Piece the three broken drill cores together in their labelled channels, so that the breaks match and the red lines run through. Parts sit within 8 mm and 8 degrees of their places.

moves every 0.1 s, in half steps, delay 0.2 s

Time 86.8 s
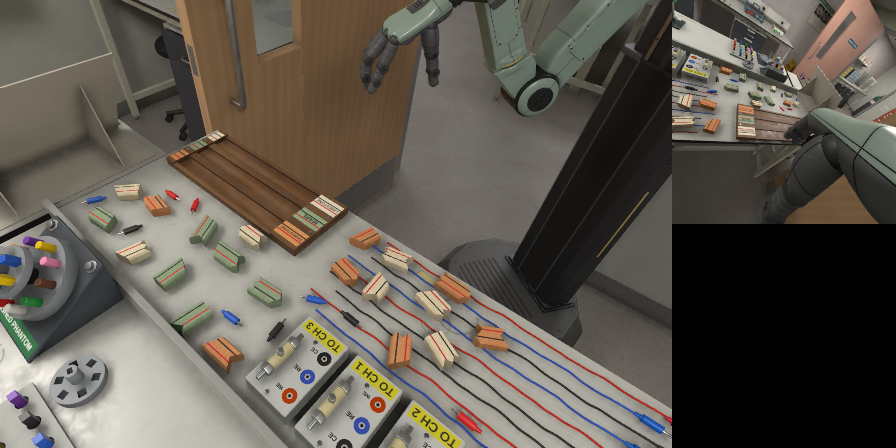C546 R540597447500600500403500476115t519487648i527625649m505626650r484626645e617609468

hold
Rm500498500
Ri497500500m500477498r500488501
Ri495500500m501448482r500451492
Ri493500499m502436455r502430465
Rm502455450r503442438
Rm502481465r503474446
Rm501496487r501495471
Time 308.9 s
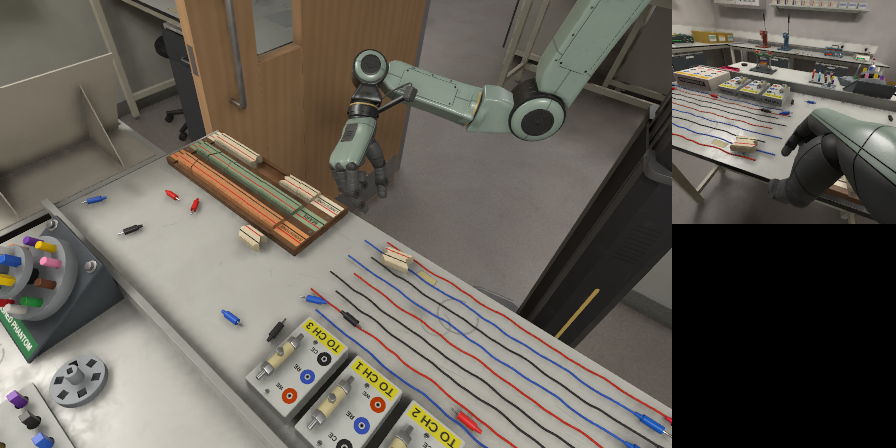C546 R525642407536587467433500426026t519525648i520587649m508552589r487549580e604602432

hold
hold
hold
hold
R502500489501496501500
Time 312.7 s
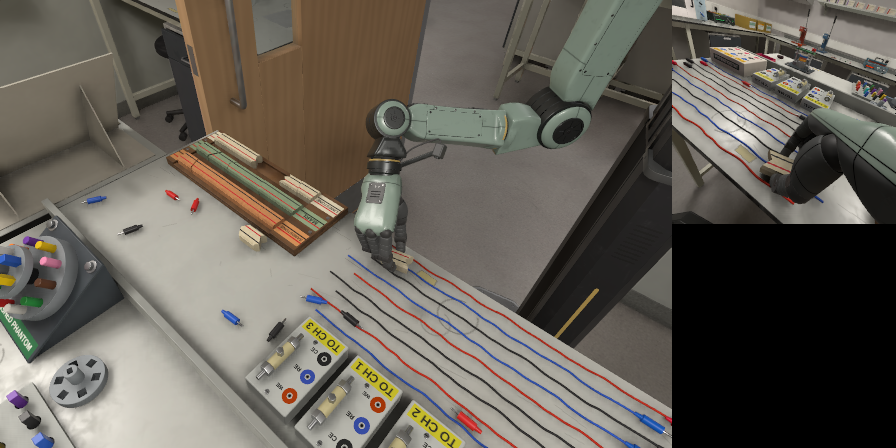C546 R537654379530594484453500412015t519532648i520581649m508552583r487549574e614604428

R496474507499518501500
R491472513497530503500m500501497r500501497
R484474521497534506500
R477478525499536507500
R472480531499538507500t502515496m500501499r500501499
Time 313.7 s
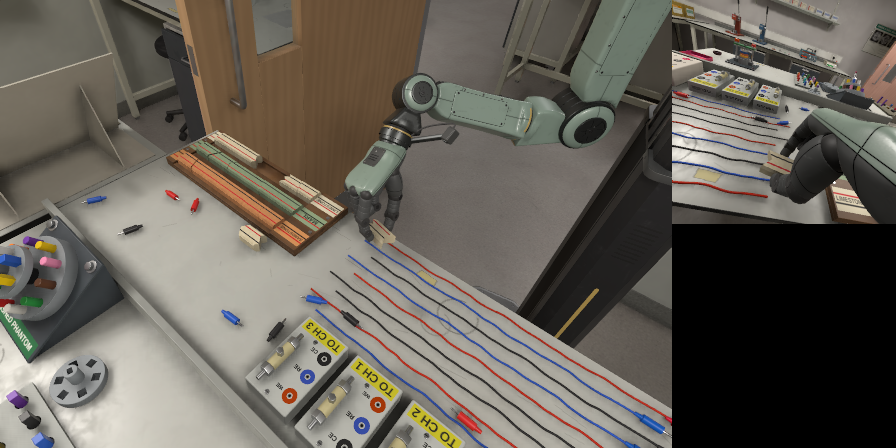C546 R527643388512595471417493444016t520533648i520581650m508554576r487551568e627604429

R461490540502538507500
R459492542502536507500
R457494542505538507500
R458496540505538507500
R458496540503536506500
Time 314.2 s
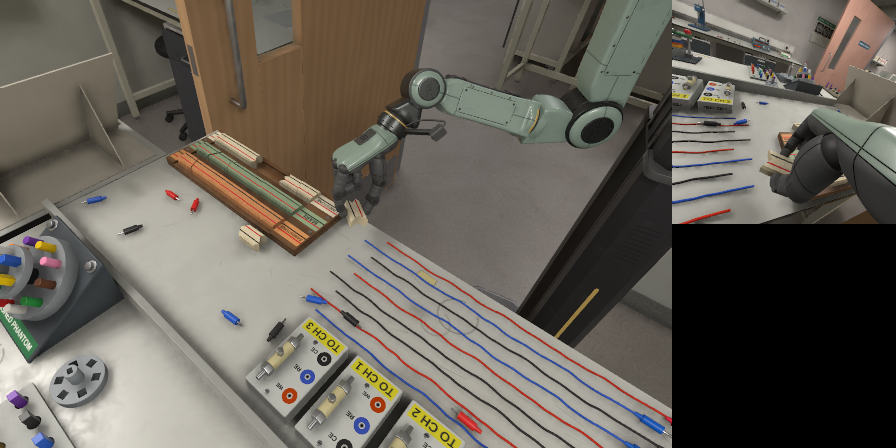C546 R515641399496595470404489476016t520533648i520581650m508554576r487551568e630603429

R457496542503536506500
R457498542506538505500
R457498539506538505500
R457498539506538505500
R455500540507538504500
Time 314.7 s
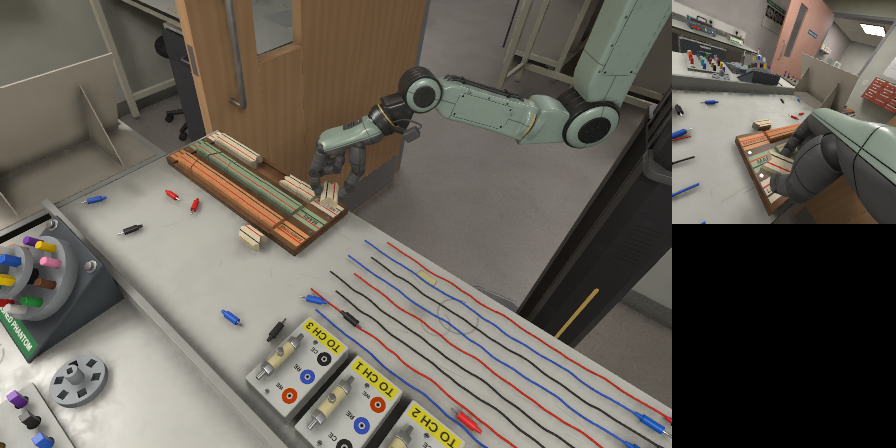C546 R503640411482595476402484511016t520533648i520581650m508554576r487551568e628604429

R457502539507538504500
R457502539506538503500
R456502536506538503500
R458504535507538504500
R461506534507538504500
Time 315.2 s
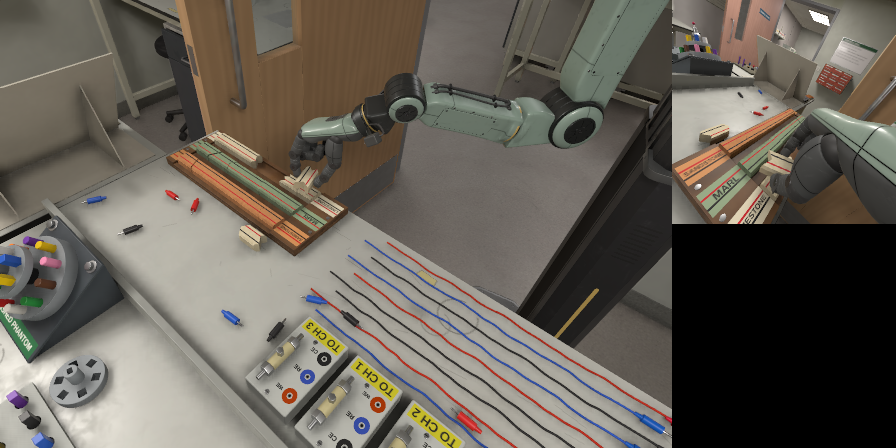C546 R490640423472595489413480544016t520533648i520582650m508554576r487551568e620604429

R462506533507538501500
R463504529507538501500
R466506526507536501500
R470510524508536500500
R473510521507538498500
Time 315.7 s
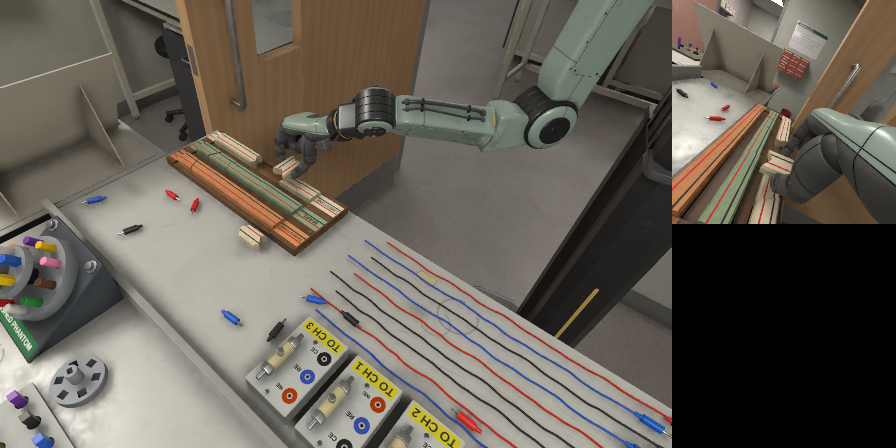C546 R480641433469595505434475571016t520533648i520582650m508554576r487551568e605603426

R478510515506538500500
R486512509504538501500
R494508503496548504500
R497502500485562511500
R499500499480572517500
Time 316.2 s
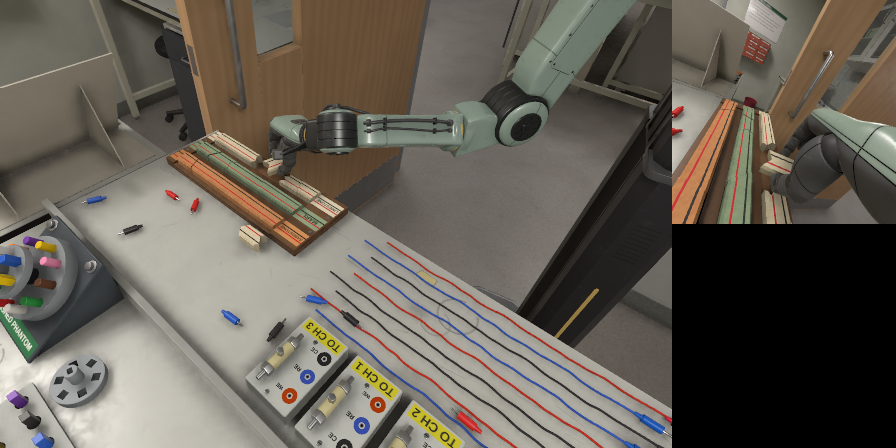C546 R473644439473594521463470588016t520533648i520582650m508554576r487551568e588598421

R500500500478580518500
R500498500477582517500
R500498500477578517500
R500498500481564512500
R501498501486544506500
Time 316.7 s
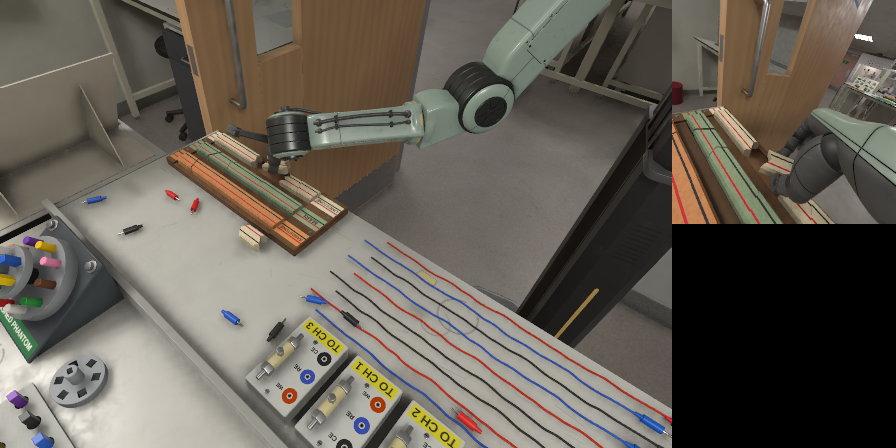C546 R473645439473594523532487594016t520533648i520582650m508554576r487551568e565587416

R501500499492524503500
R501500499496512502500
hold
hold
R499510499499502499500
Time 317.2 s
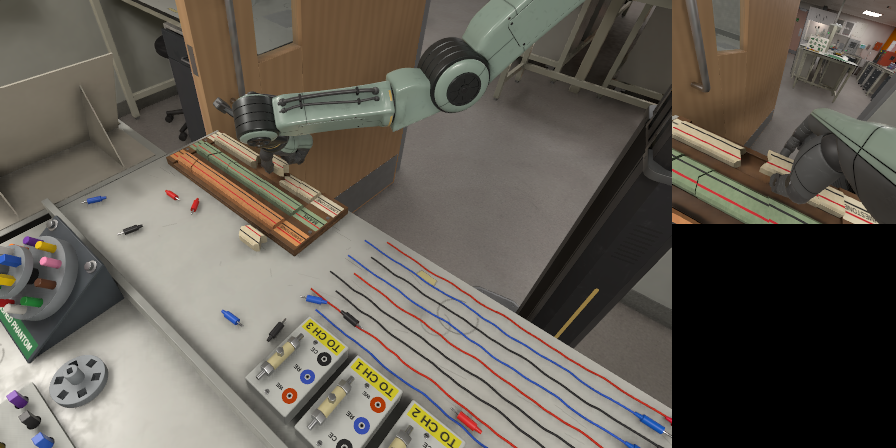C546 R473644439474594523565499576016t520533648i520582650m508554576r487551568e554578416

R499518499500504497500
R499522499
R501524499
R501518499
R503510497
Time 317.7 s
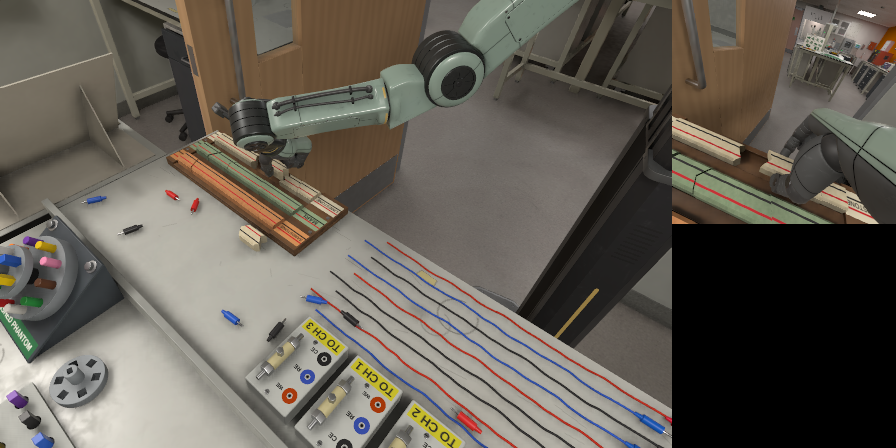C546 R473648439476594523567499574016t520533648i520582650m508554576r487551568e551575415

R503506497
R506504497t502511498i502488497
R504502498t500504499i500496499
R501502499t500499500i500501500
hold
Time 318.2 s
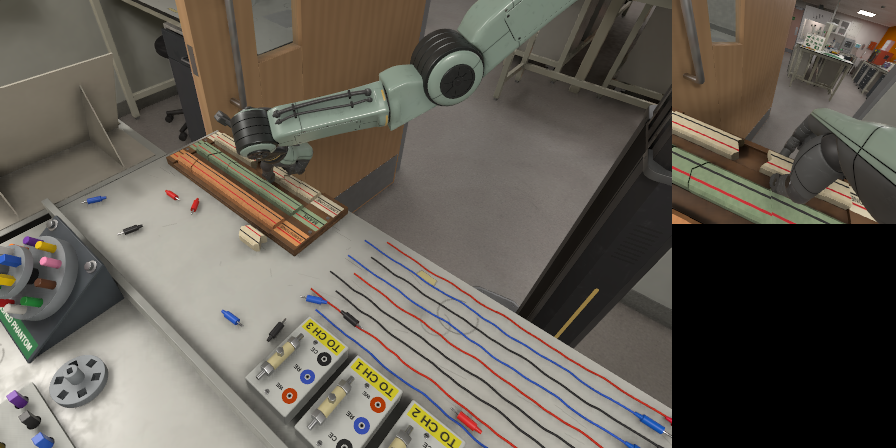C546 R474651438476594523567499574016t520533648i520582650m508554576r487551568e551575415

Rt499499500
R500502500t499498500i500500499
Rt499497500i499502500
R500500500t499496500i500502500
R500486500t499496500i500501500
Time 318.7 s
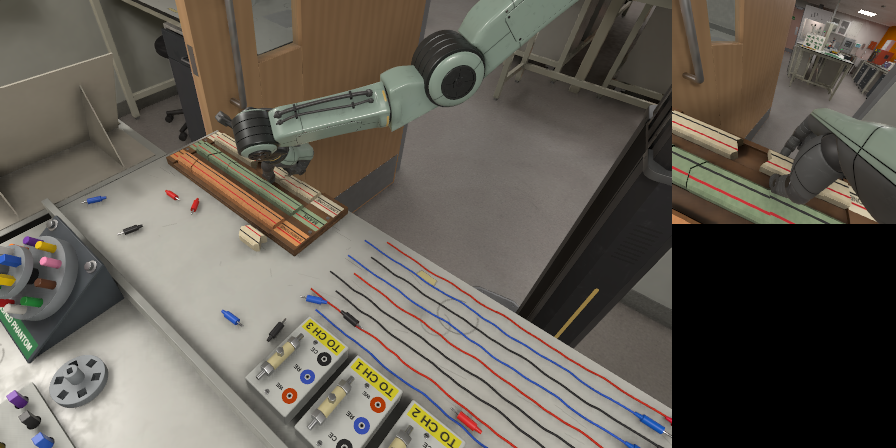C546 R474651438476594523567499574018t520532648i520584650m508554576r487551568e551575415

R500472497500498500500t499496500
R498466490498488496500t500498500m500499504r500499504
R495466479494476492500t500497500i500502500m500498508r500499506
R490470461492470490500t500494501i500506500m500498509r500499506
R488478445494468489500t500492501i500507500m500500507r500499506
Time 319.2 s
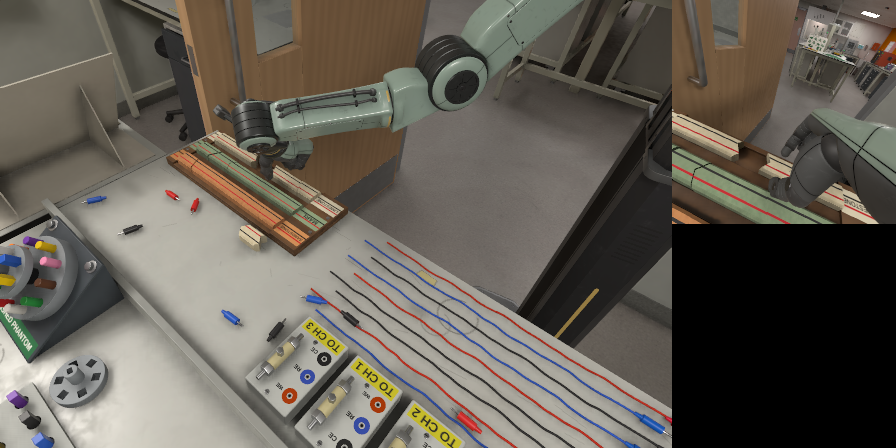C546 R474646437476595521564499577024t520527648i520586650m508554577r487551569e554577415

R486486436494466489500m500500505r500498505
R483490430494466489500m500500504r500499504
R481494429494468489500
R481496426494468489500
R482498427497466489500r500500501
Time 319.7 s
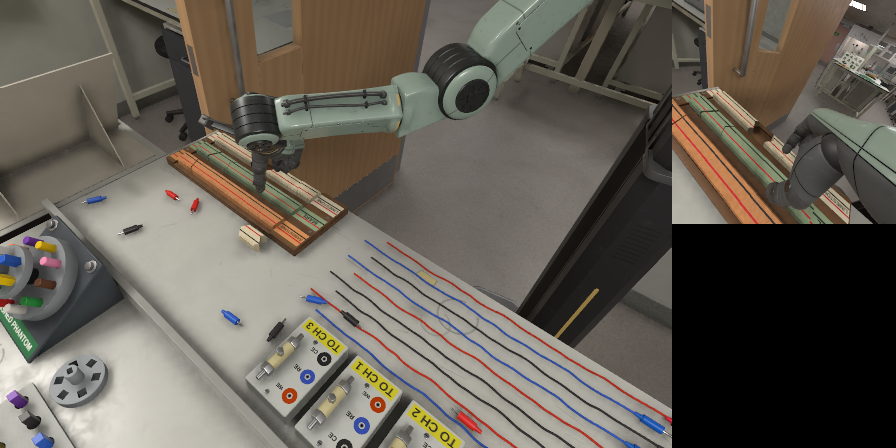C546 R470641421482598508537499593034t519519649i520593650m508552588r487549578e555578410

R484502429498466487500
R481504432497466489500
R483508439497468489500
R486514450498468487500
R490516464499466489500
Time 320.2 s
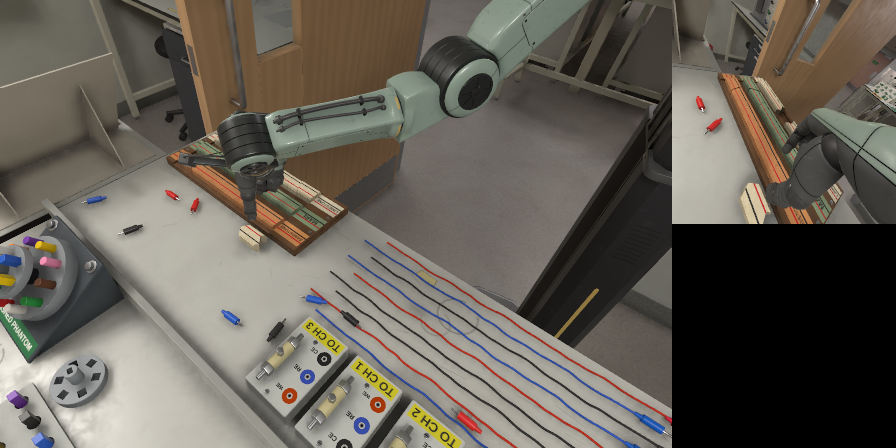C546 R465641401492600501506499600035t520519649i520593650m508552589r487549580e552572401

R495510482500460494500
R498502496499456499500
R501500501499452501500
R501500501499444501500
R501500501500436500500
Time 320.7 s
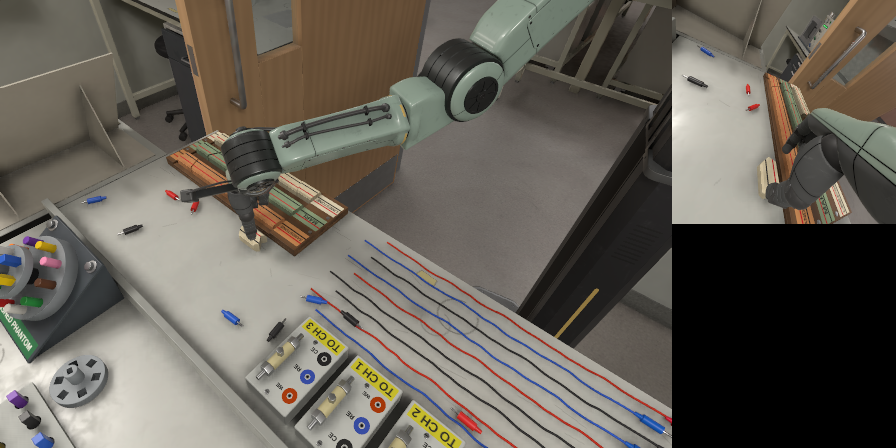C546 R463644392501600500470501595035t520519649i520593650m508552589r487549580e554573399

R501500501499434501500
R501502501499434501500
R500502500499434501500
R499500501500444503500
R499500501500458503500
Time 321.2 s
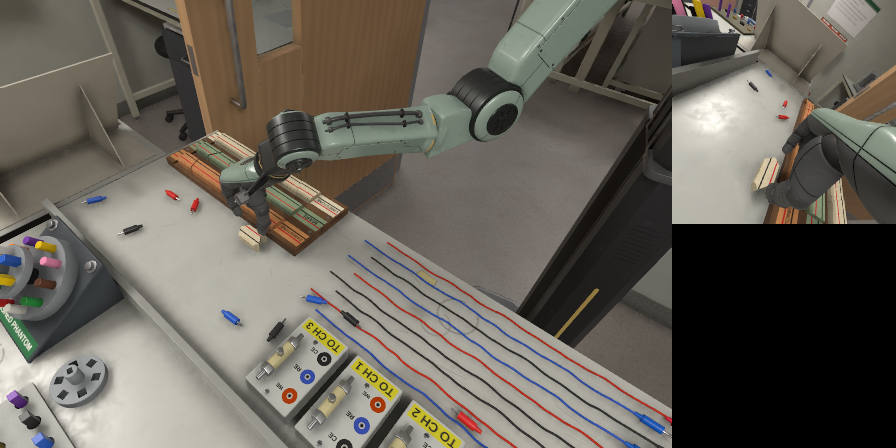C546 R463644393501600499421501562035t520519649i520593650m508552589r487549580e570588409

R500500500499474501500
R500500500499488499500
R500500500
hold
hold
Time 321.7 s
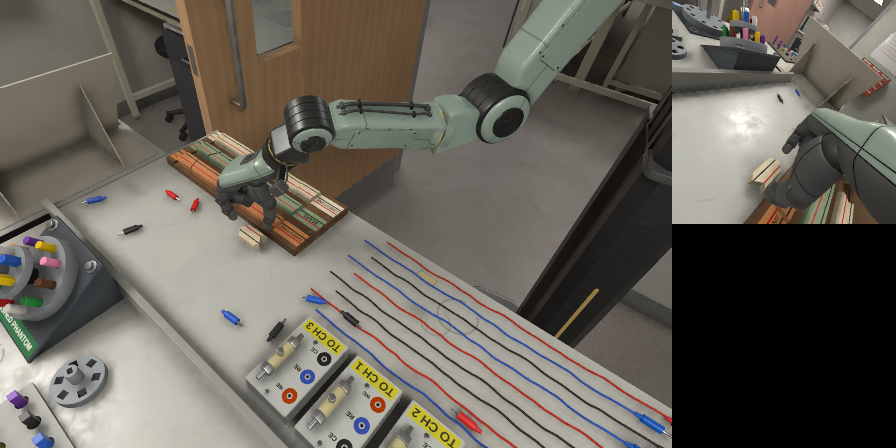C546 R463644393500600500405500531035t520519649i520593650m508552589r487549580e575592414

hold
R500516497
R498532493
R497540492
R497538492t500502500i500499500
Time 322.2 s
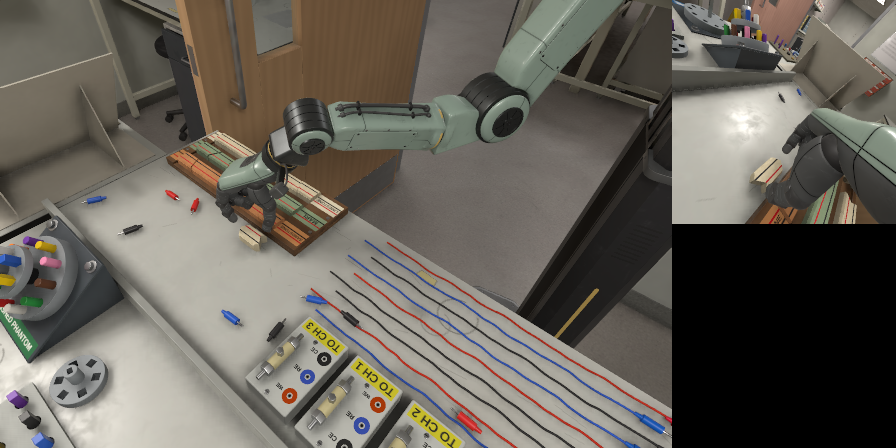C546 R463646392500600499405501531035t520519649i520593650m508552589r487549580e575592414

R498528496t500505500i500495500
R501516499t500505500
R500506500t500505500i500496500
Rt500504500i500496500
R500500500t500499500i500501500
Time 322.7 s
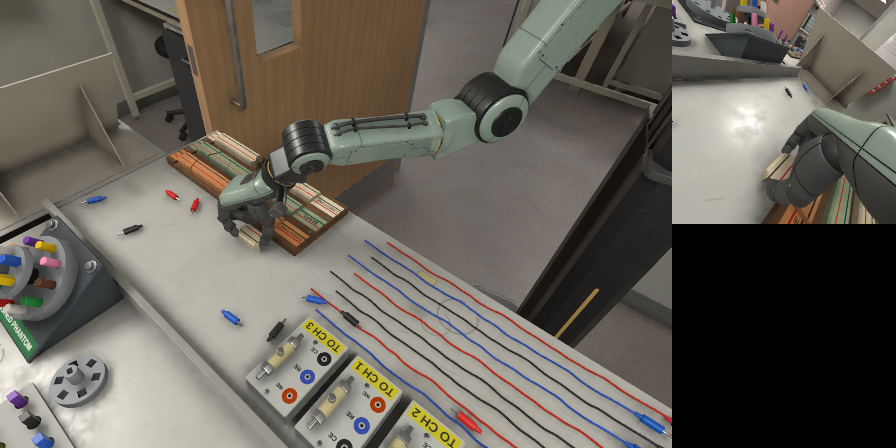C546 R463654391500600499405501531029t520523649i520589650m508552589r487549580e574591413

Rt500505499i500495499m500500499r500500499
R500498500500498500500t501512498i501489498m500500496r500500496
R503488500t501517497i502484497
R501478499500494500500m500500496r500500496
R503478494500482500500t501516497i502484497m500500496r500500497
R505484491500472500500m500500496r500500497
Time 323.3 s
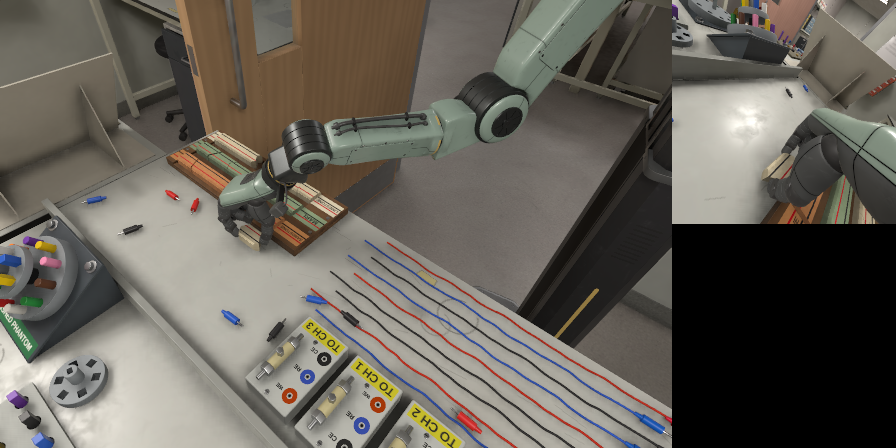C546 R463653391500600499405501530025t520525649i520587649m508552586r487549576e575592413

R507490490500466500500i502484497m500500496r500501497
R508492488499464501500m500500496r500501497
R509494487499462501500
R508494488500462500500m500501497r500501497
R508494488500464500500
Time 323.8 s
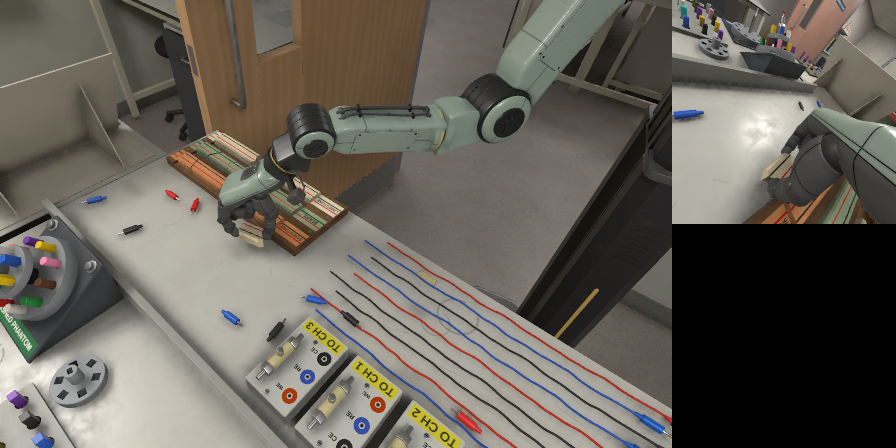C546 R464649388500600500400500505025t520525649i520587650m508552580r487550571e577593416

R508496488500464500500
R507498490500464500500m500501499r500501498
R507498490499464499500
R508496488497464500500
R508496488499464501500
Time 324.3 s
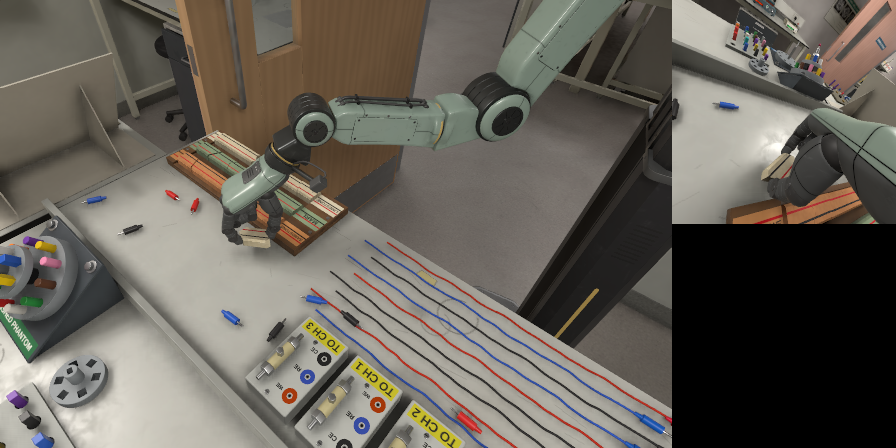C546 R466648385500600500405500469025t520525649i520587650m508553577r487551568e577594418

R508498488500464500500
R508498488499464499500
R508500488499464499500
R508500488500464500500
R508500488500462500500
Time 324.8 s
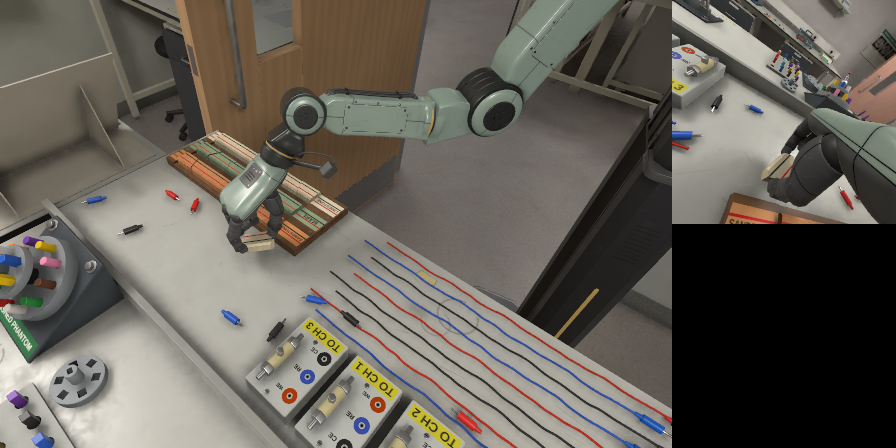C546 R469648381500600500421499439026t520525649i520587650m508554576r487552567e574592420

R508500488500462500500
R508498488500464500500
R508500488499464499500
R507500490499464499500
R508502488500464500500
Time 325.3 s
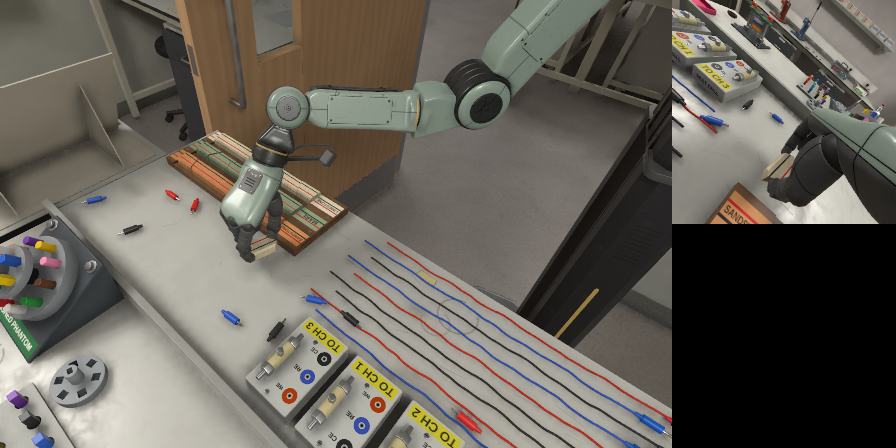C546 R471648378499600500448500415026t520525649i520587650m508554576r487552567e568589420

R508502488500464500500
R508502488501464499500
R508502488501464499500
R506502487500464500500
R508504488499468499500
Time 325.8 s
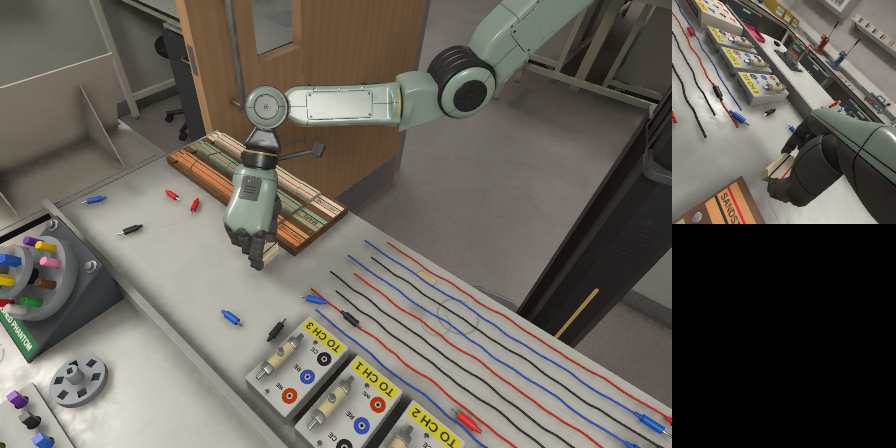C546 R473648375500600500480500402026t520525649i520587650m508554576r487552567e558582419

R507506490499472499500
R503514494500480500500
R503522497500490500500
R503518500500496500500
R500508500t500512498i502488498
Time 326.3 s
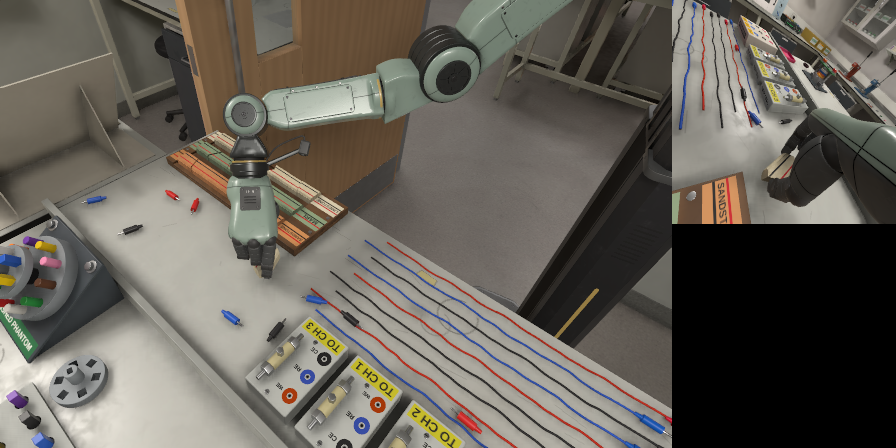C546 R474651372500600499509499400026t520525649i520587650m508554576r487552567e549573416

Rt500504499i501496499
Rt500499500i500501500
R500500500
Rt500499500
Ri500501500
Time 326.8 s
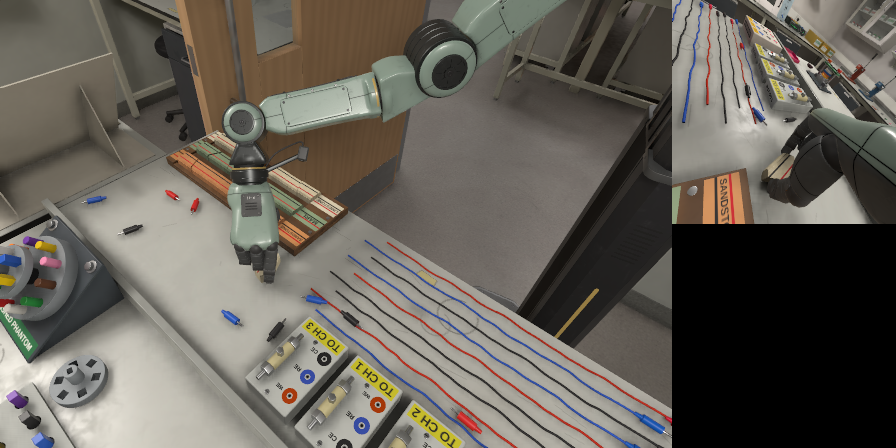C546 R475653372500600499511499401027t520524649i520588650m508554576r487552567e547571416

Rt500497500i500503500
Rt500495500i500505500m500499504r500499504
Rm500500507r500499506
Rt500498500i500502500m500500507r500499507
Rm500500507r500499507
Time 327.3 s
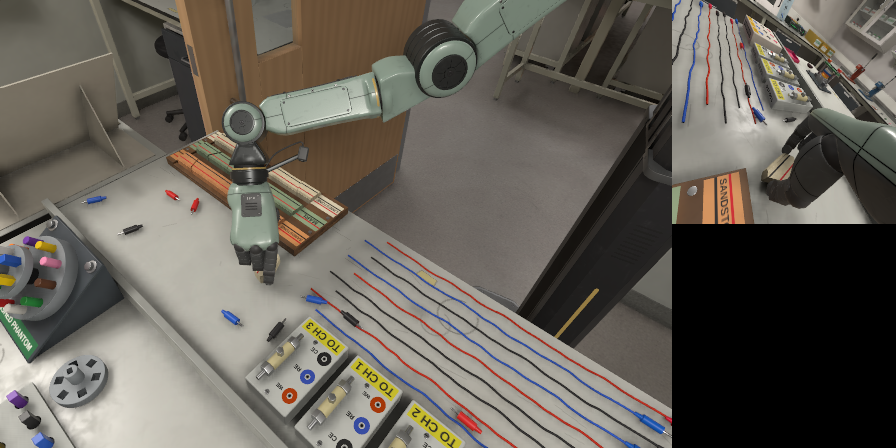C546 R475654372500600499511499401033t520521649i520591650m508554577r487551568e547571416

Rm500499506r500499506
Rm500499505r500499504
Rr500499502
Rr500499501
R500498500
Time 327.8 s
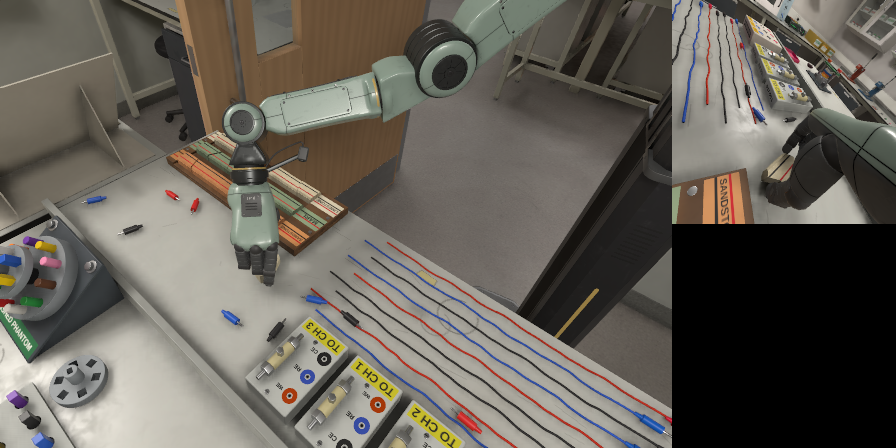C546 R475654372500600499511499401035t520519649i520593650m508553588r487549578e547571416

R500486500
R501472501500502500500
R500458506500512500500
R499452510500522500500
R501468511500528500500
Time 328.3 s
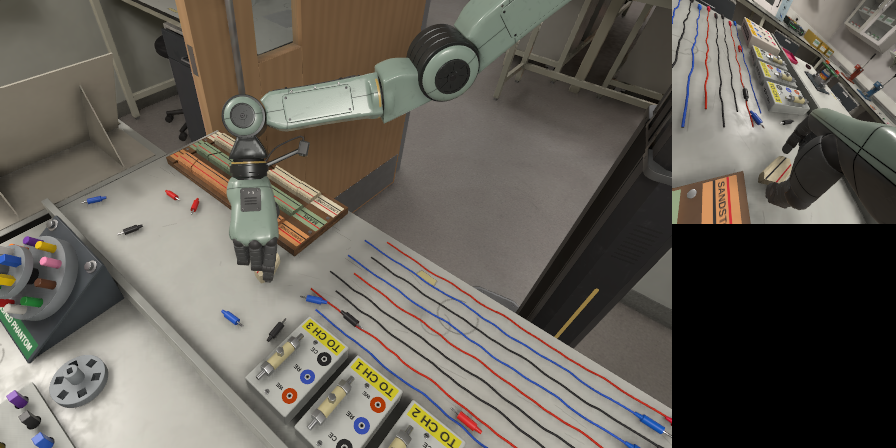C546 R475649372500600499509500400035t520519649i520593650m508552589r487548579e549573416

R499490513500534500500t500502500i500499500
R498502509500546497500t500505500i500496500
R500502503499558499500t500505500
R503500500500564500500t500504500i500496500
R503500500501566501500i500499500
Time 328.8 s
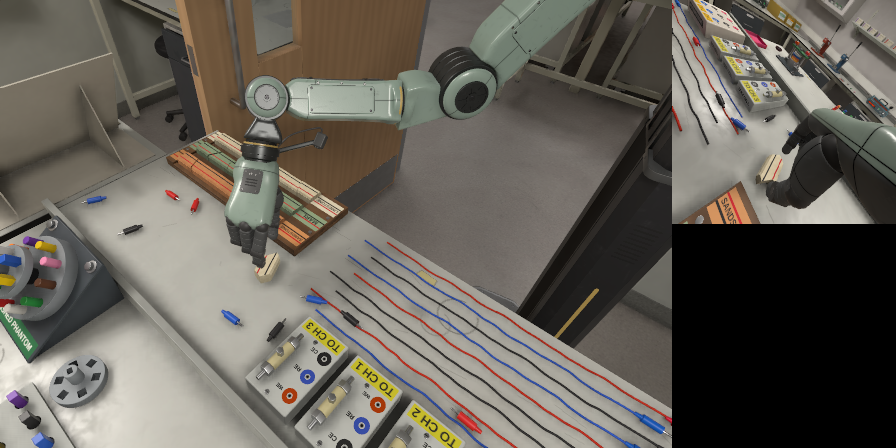C546 R474644374501600499474500404031t520522649i520591650m508552589r487548579e560583419

R500500500501566501500t500499500
R499500499500564500500t499500500
R499502499500562500500t500506499i500494500m500500499r500500499
R500502500501560501500t500501500i499500500m500500501r500500501
R501500499501558501500t500501500i499500500m500500501
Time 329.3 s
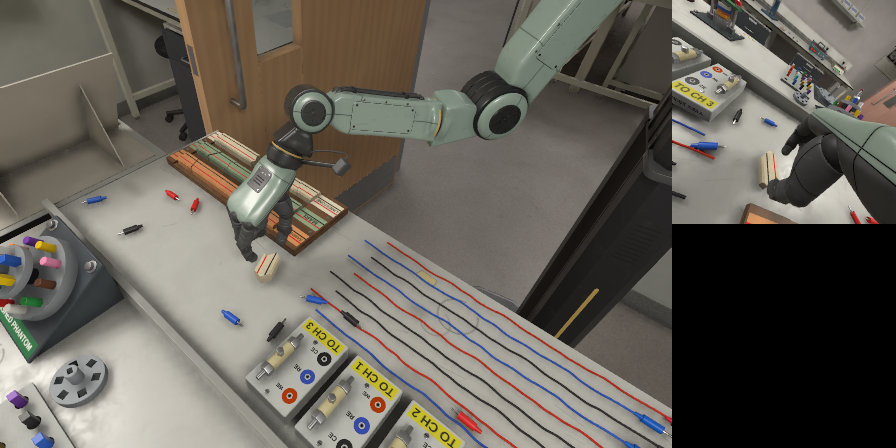C546 R474644374501600499422500437028t519524649i520589650m508552589r487548579e576593418

R501500499501558501500t500498500i500501500m500500501r500500501
R501500499500558500500
R500500500500558500500i500499500
R500502500501558499500
R499502499503552500500
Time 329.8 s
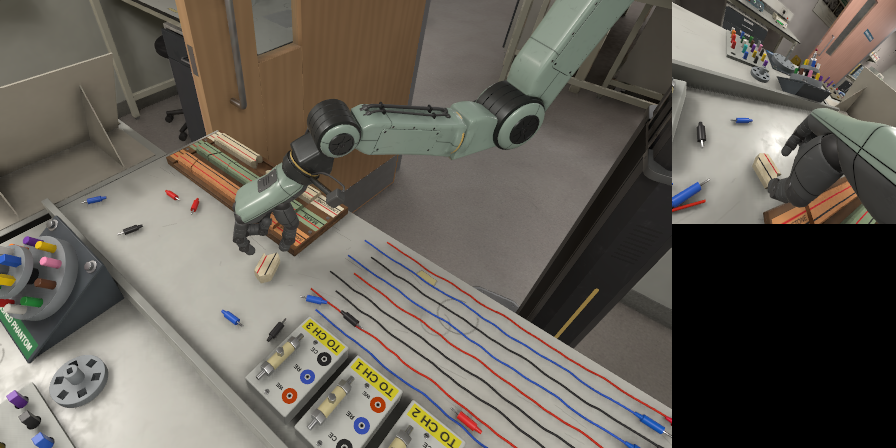C546 R474644374500600499401500489026t519525648i520588650m508552590r487548580e583596415

R500500497503542500500
R501500499500526500500
R500500500500512500500
R501502501501506499500
hold
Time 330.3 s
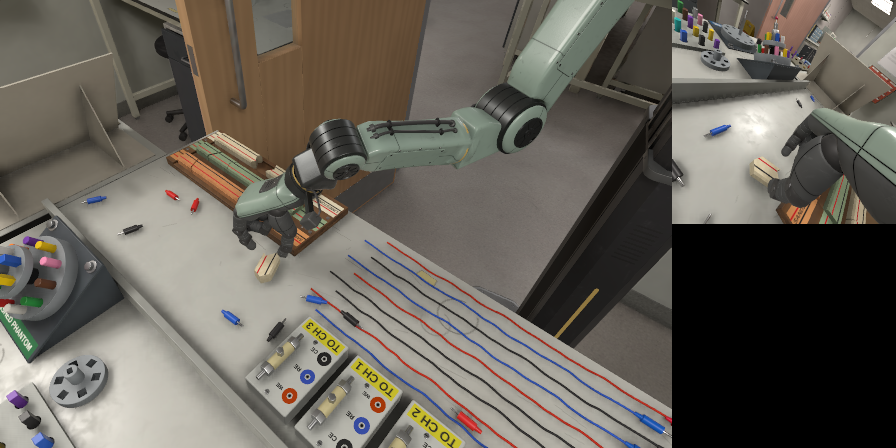C546 R474644374499600499404500527026t519525648i520587650m508552590r487548580e582594409

hold
R499502499
R498514496
R497530492
R498538490
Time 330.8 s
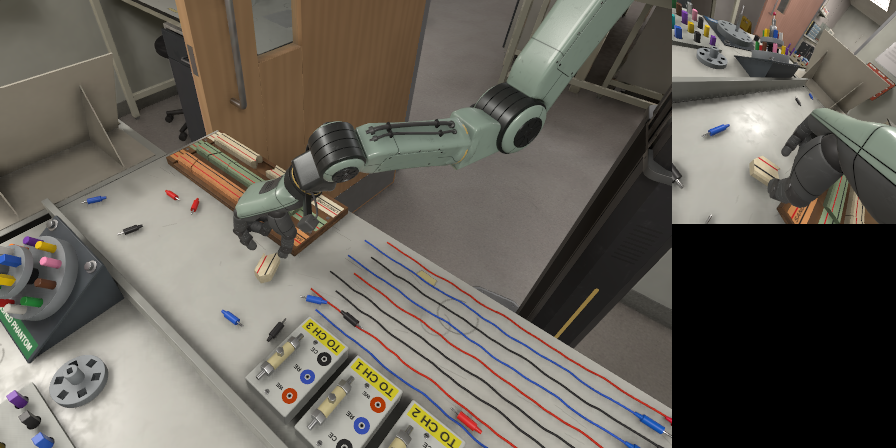C546 R474645374500600500404500528026t519525648i520587650m508552590r487548580e581594409

R497536492t500501500i500499500
R497528494t500504500i500496500
R500516497
R500506500t500504500i500496500
Rt500503500i500496500
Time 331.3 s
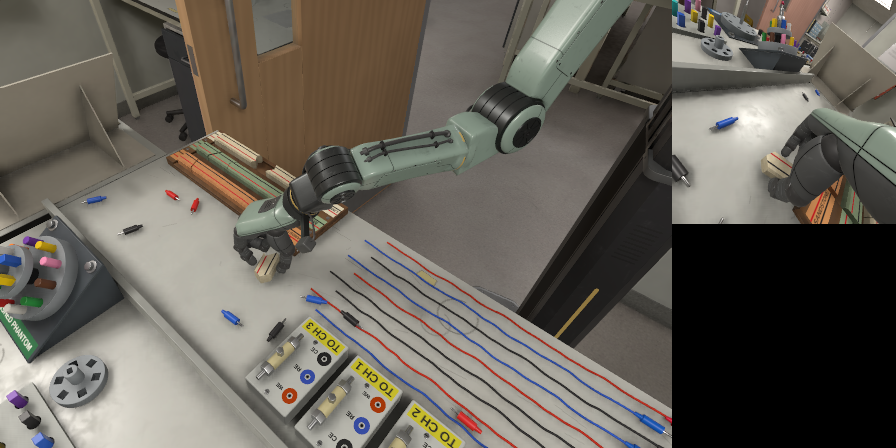C546 R473653372500600500404500528022t520527648i520585650m508552590r487548580e580593408

Rt500503500i501496500
Rt500499500i500499500
R500498500t500505499i500495499m500500499r500500498
R501486501t501512497i501489497m500499496r500500496
R499472507500496500500t501516496i502484496
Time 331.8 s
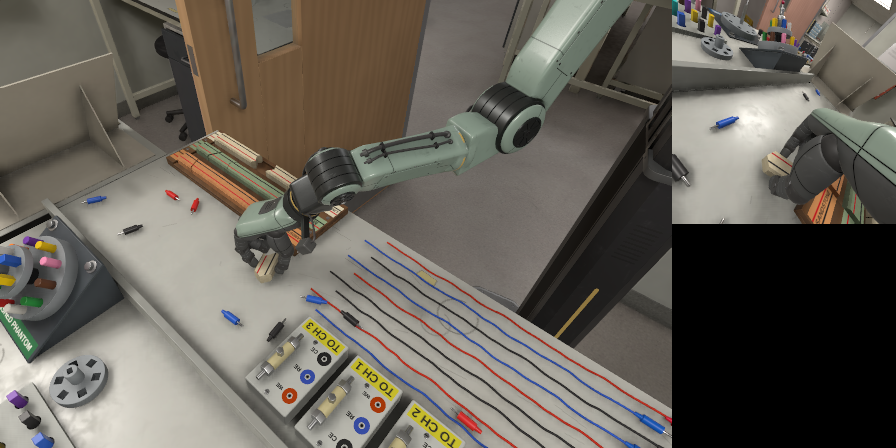C546 R473654372500600500404500528019t520529649i520582650m508552590r487548580e580593408

R496458531500486500500m500500496r500500496
R493454558500476500500t501515496m500500496r500500497
R491462575500468500500m500500496r500500497
R490474580500466500500t501515497i502485496m500500496r500501497
R490482580500466500500m500500496r500501497
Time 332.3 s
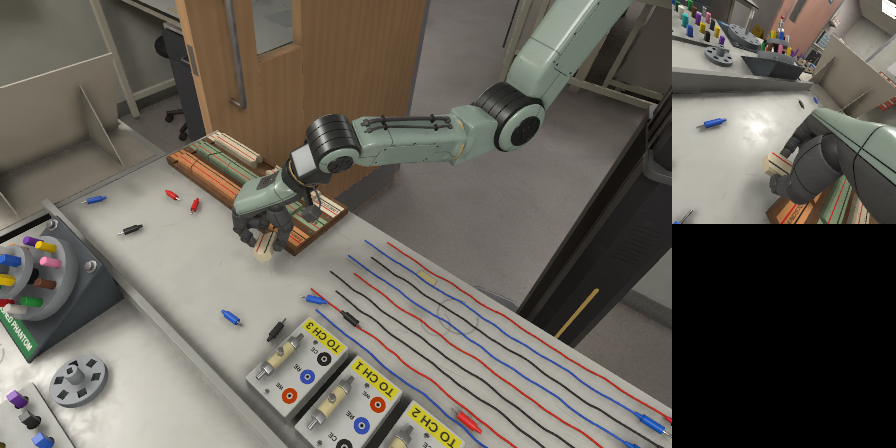C546 R472645381500600500401500515015t520532648i520581650m508552584r487548574e582595412

R490486580500464500500
R488488581500464500500m500500497r500501497
R488492581500466500500
R488494581500466500500m500501498r500501498
R491496581500466500500r500501498
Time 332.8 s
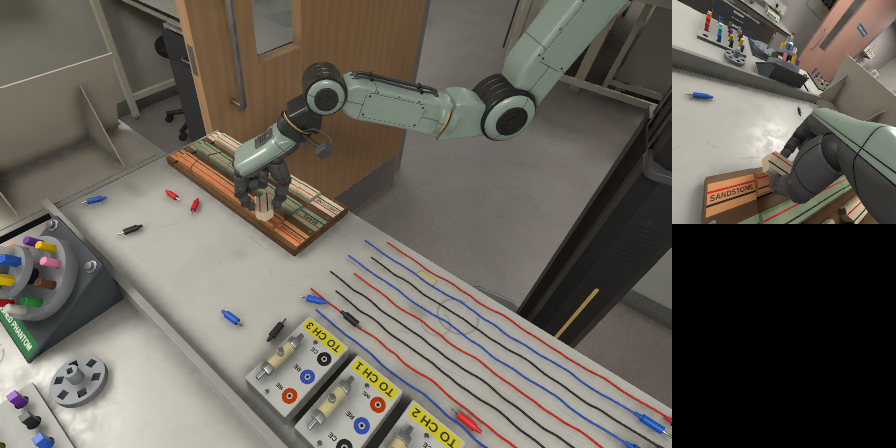C546 R470640403500600500402500482015t520532648i520581650m508552578r487550570e583597423

R490498580500466500500
R490500580500464500500m500501499r500501499
R490500580500464500500
R490504580500466500500
R490506580500466500500
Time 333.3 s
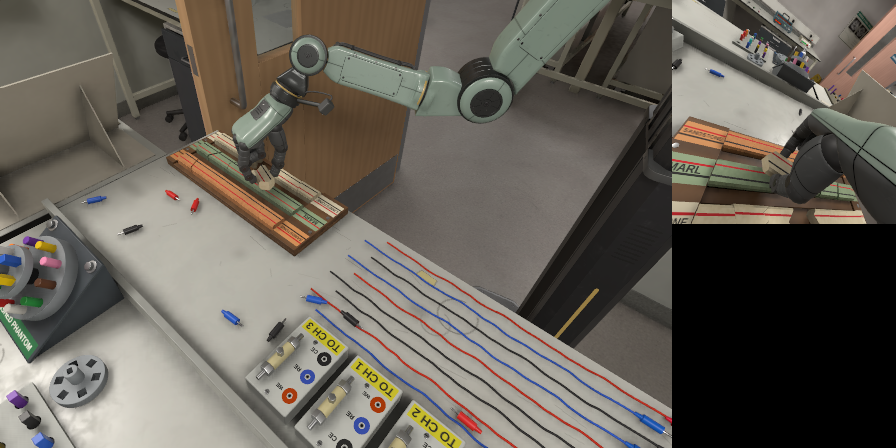C546 R467640425500600499413499450016t520532648i520581650m508553576r487551567e576594433

R489508577503468500500
R492512563503474500500
R495514547500480500500
R497512527500488500500
R498508511500494500500
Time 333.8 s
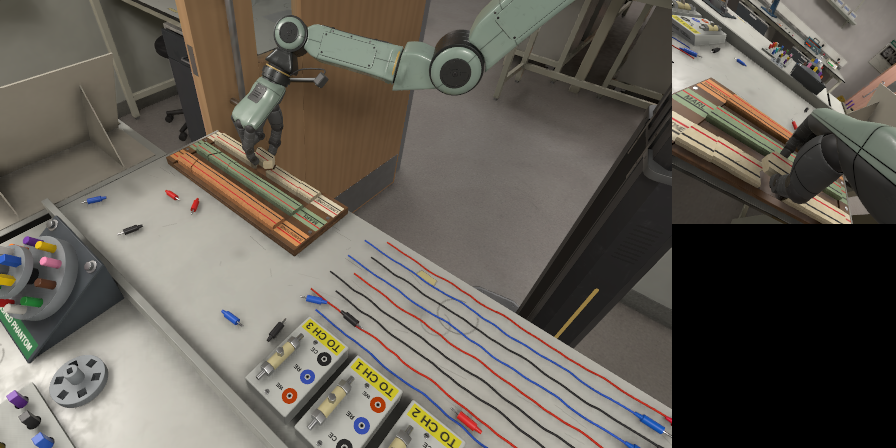C546 R464643445500600499431500427016t520532648i520581650m508554576r487552567e565586445

R500504503
hold
R500500500
hold
hold
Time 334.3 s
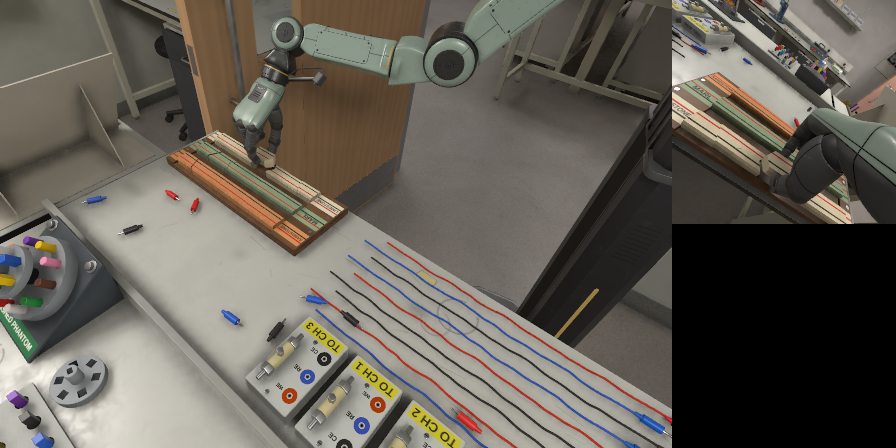C546 R464644447500600499435499424016t520532648i520581650m508554576r487552567e562583448

R500502500501502501500
R500504500503502503500
R499508499
R496512499
R497518500
R500520500
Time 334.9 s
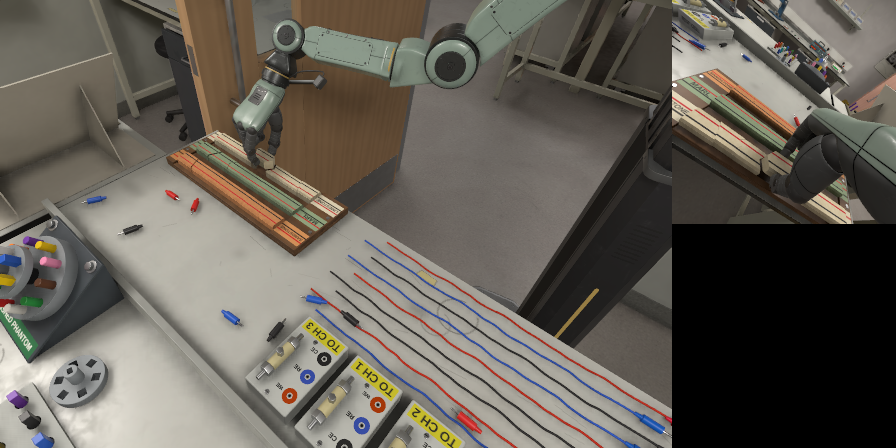C546 R464646447499600501434500425016t520532648i520581650m508554576r487552567e562583447

R503518500
R500514500
R500510500
R500506500
hold
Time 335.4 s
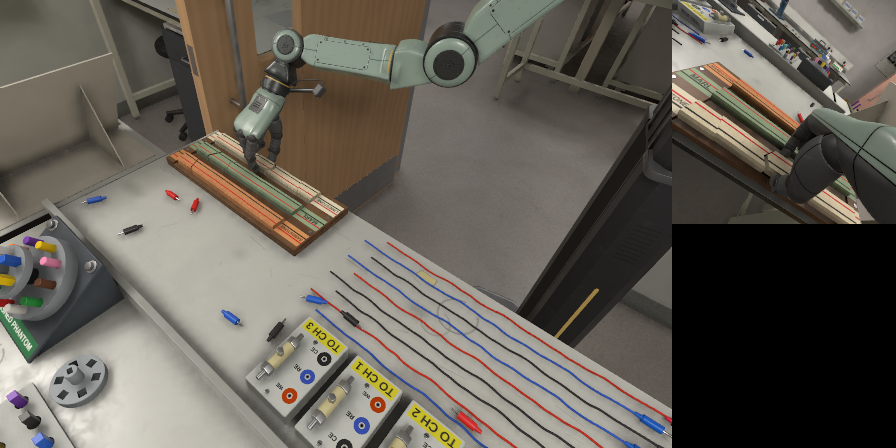C546 R463651447499600500434500425016t520532648i520581650m508554576r487552567e561583448

hold
Rt502512497i502489497
Rt501504499i501496499
Rt500499500i500501500
hold
Rt500499500i500501500
hold
Rt500498500i499503500
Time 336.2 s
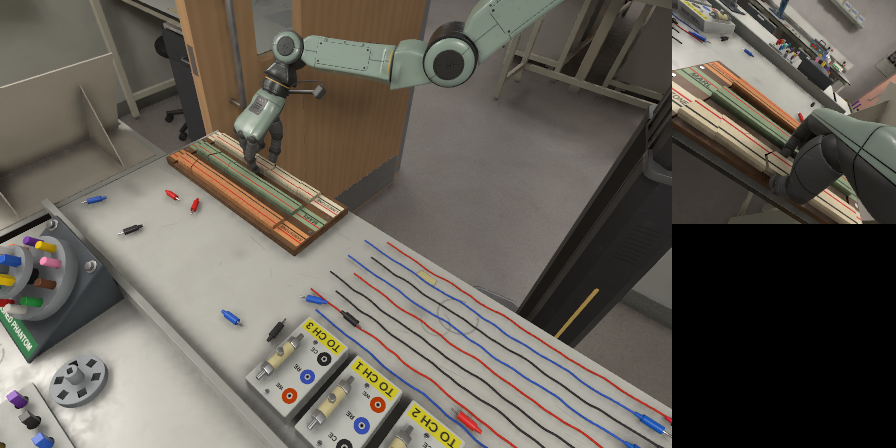C546 R463651447499600500434500425019t520530649i520582650m508554576r487552567e561583448

Rt500497500i499503500
Rt500498500i499503500
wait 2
Ri500501500
R500498500
R500486500
R500468500
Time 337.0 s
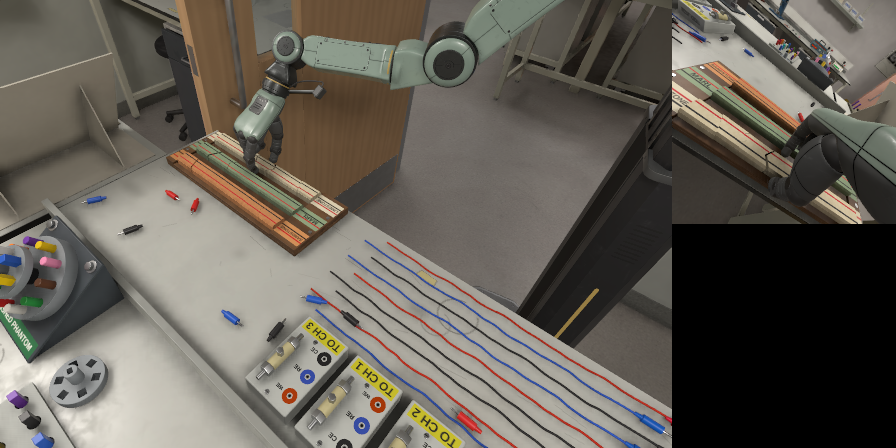C546 R463651447499600500434500425023t520527648i520585650m508554576r487552567e561583448

R501438501i500499500m500499505r500498505
R504414504t500498500i500501500m500500507r500497507
R510402512m500500507r500498509
R518404522m500500507r500499507
R527418533m499499506r500500505
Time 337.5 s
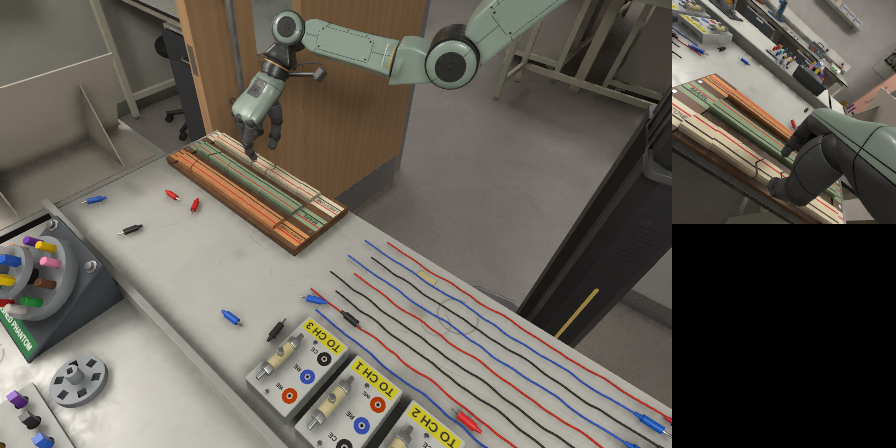C546 R464639448498600501434499425023t520527648i520586650m508553580r487549572e563584447

R534438539
R527464533m500500502
R517486520
Rm500500501
R501500501m500500501
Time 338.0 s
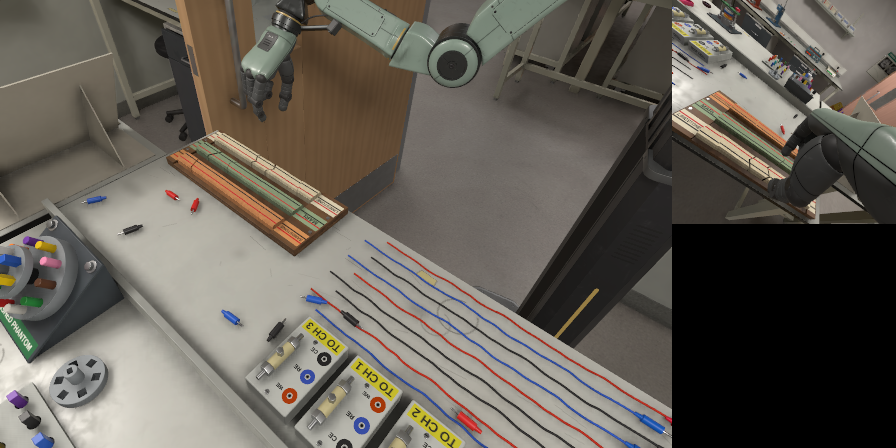C546 R471619456498600501434499425025t519525648i520587650m508552588r487549579e565584451

hold
hold
hold
hold
hold
